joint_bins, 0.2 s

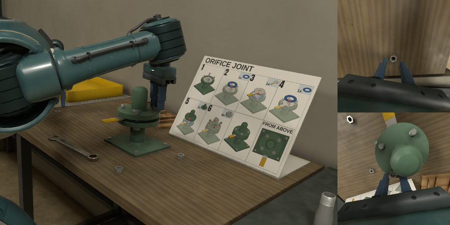R joints 106 -1 -98 73 -73 88 -120, 463 70 132, 1 -1 -100, -20 98 -1, 27. L joints 107 120 -105 128 -92 94 -76, 218 463 38, 1 -8 -100, -100 -9 0, 34. Torso joints 291. Base. Camera 53 -894 412, 41 87 -28, 91 -40 8

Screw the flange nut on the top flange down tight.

126 128 131 130 124 128 55 36 128 128 127 128 128 127 128 79 129 128 128 128
